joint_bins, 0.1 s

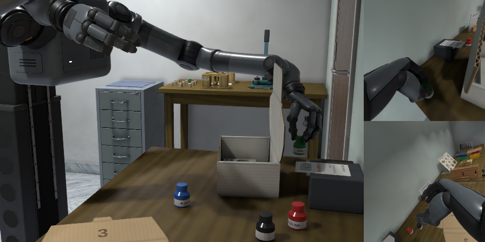R joints -28 66 49 143 -133 65 -64, 473 -335 1162, 80 38 -46, 43 -90 1, 40, tips 16 18 124, 26 75 124, 6 75 124, -13 40 67. L joints 46 46 -41 71 87 -48 0, 708 197 877, -9 -41 -91, -93 37 -7, 17, tips 17 -29 123, 25 -63 125, 6 -62 124, -13 -41 58. Torso joints 656. Base. Camera 870 -1020 1192, -39 89 -22, 92 40 -1

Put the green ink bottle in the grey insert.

128 128 128 128 128 128 128 107 128 128 128 128 128 128 128 128 128 128 128 128 121 139 132 146 128 126 136 4 128 127 128 128 129 128 128 128 128 128 128 128 128 128 128 128
